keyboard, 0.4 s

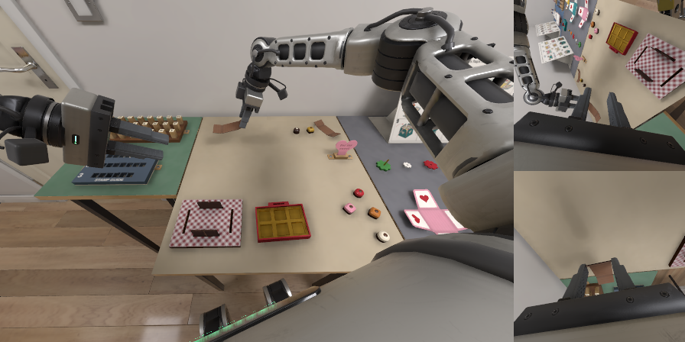R -47 333 507, -34 94 6, 6 8 -99, 43. L -189 222 247, 77 58 28, -54 82 -20, 30. Base. Head -20 50. Camera 1266, 0 77 64, 100 0 0

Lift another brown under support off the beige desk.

R> a27 r24 s57 k2 q36 j4 x2
